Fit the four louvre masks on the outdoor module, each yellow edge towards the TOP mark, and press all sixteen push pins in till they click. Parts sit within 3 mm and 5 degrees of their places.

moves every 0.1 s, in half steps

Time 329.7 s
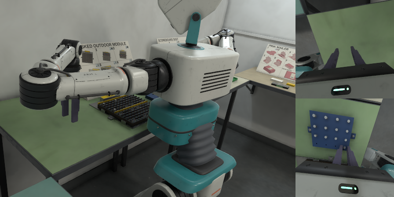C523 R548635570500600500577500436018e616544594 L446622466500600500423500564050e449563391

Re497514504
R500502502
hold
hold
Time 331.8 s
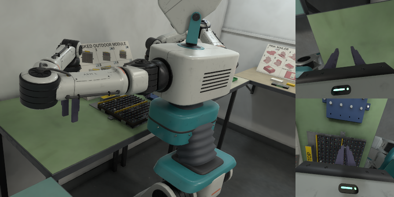C523 R518624552501600500577500436008e580535591 L446622466500600500423500564050e449563392

R417502450
R419500452e415500461
R424504455
R434506460
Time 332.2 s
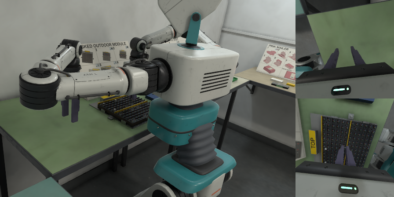C523 R500625541501600500577499436008e561536583 L446622466500600500423500564050e449563392

R456512474
R476516488
R490514496
R498510500
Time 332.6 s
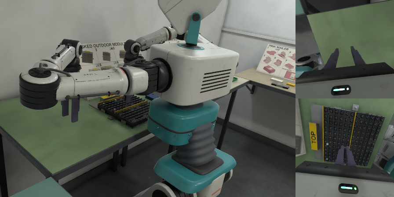C523 R495628538500600500577500436008e554538579 L446622466500600500423500564050e449563392

R500506500
hold
hold
R500504500
R500508500
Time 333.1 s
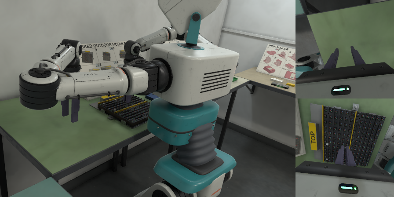C523 R495629538500600500577500436008e554539579 L446622466500600500423500564050e449563392

R500510500
R500508500
R500510500
R500510500
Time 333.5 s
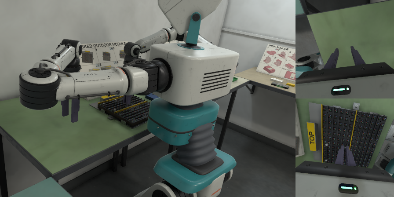C523 R495631538500600500577500436008e554540579 L446622466500600500423500564050e449563392

hold
hold
hold
R500508500
R502514500
